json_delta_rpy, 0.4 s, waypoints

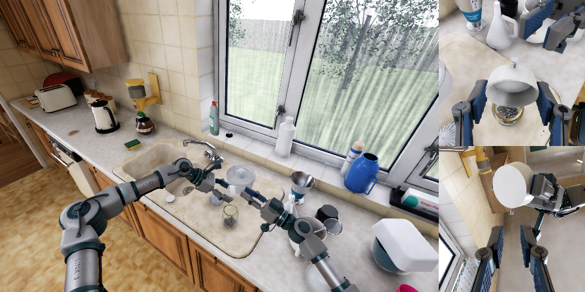R 602 135 244, 28 94 18, -96 26 14, 21. L 607 209 207, 29 -75 -59, -93 -36 0, 58. Base. Camera 78 36 830, 76 30 -58, 37 -93 0

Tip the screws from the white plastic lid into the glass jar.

{"right": {"position": {"x": -0.4, "y": 0.0, "z": 0.4}, "rotation": {"roll": 0.1, "pitch": 0.0, "yaw": -0.1}}, "left": {"position": {"x": 0.0, "y": -0.4, "z": 0.2}, "grip": 0.50}, "base": {"forward": 0.1, "left": -0.2, "turn_left": 0.0}}
